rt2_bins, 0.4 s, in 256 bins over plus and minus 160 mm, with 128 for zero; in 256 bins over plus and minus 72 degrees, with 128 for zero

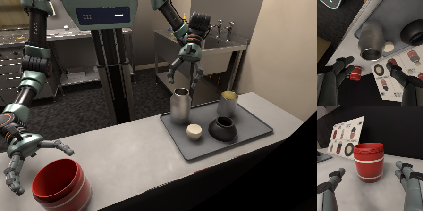R 637 -241 77, 80 58 -14, 59 -81 0, 117, tips 0 -68 145, 12 67 147, -12 67 147. L 472 240 181, 41 -42 -81, 72 69 0, 74, tips 0 46 145, 12 -44 147, -12 -44 147. Base. Camera 975 -17 462, -78 24 -58, 31 95 -1

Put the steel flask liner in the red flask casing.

0 166 158 118 128 128 128 20 128 128 128 128 128 128 128 128 128 133 124 105 128 127 128 106 128 128 128 128 128 128 128 128 128 128 128 128
